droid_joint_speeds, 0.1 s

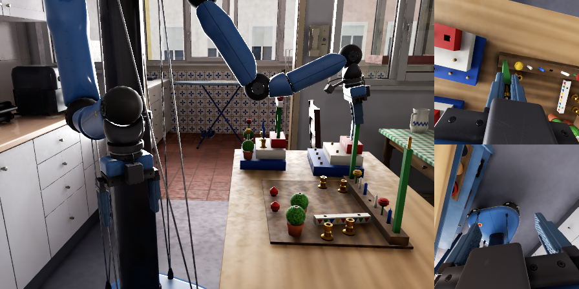R joints 0 8 101 0 -109 0, 480 -216 166, 0 0 -100, 0 -100 0, 94. L joints 51 26 90 0 -103 1, 423 634 249, 13 17 -98, 79 -62 0, 13. Torso joints 830. Base. Camera 1123 -431 495, -80 54 -27, 56 83 0

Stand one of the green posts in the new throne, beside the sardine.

[0.00, 0.00, 0.00, 0.00, 0.00, 0.00, 0.00, 0.03, 0.11, 0.25, -0.03, -0.23, -0.04, 1.00, 0.000, 0.000, 0.000, 0.00]
